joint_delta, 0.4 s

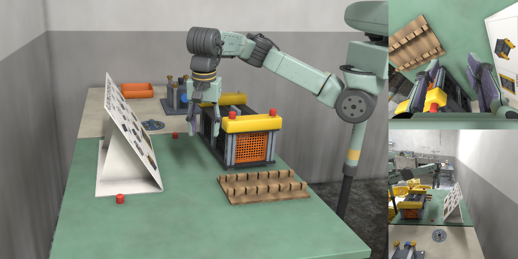R joints 39 111 -80 93 -70 106 -10, 715 60 188, -6 -13 -99, 91 -41 -1, 54. Torso joints 597. Base. Camera 898 1010 549, -15 -92 -35, -99 15 2

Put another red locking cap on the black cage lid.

R319477417345415507322500 B500500500
